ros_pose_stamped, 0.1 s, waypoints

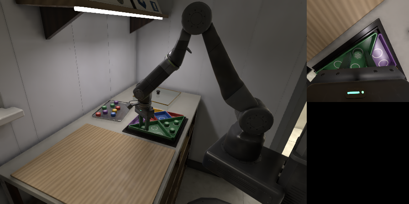R 496 188 35, 0 0 -100, 99 -12 0, 41. Base. Camera -76 727 548, 63 -66 -42, -71 -71 6
pose: {position: {x: 0.4956, y: 0.1883, z: 0.0348}, orientation: {x: -0.749, y: -0.663, z: 0.001, w: 0.002}}
gripper: {position: 0.0411}
base: {forward: 0.0000, left: 0.0000, turn_left: 0.000}

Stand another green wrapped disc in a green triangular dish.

pose: {position: {x: 0.4958, y: 0.1887, z: 0.0409}, orientation: {x: -0.752, y: -0.659, z: 0.003, w: -0.001}}
base: {forward: -0.0002, left: -0.0002, turn_left: 0.000}
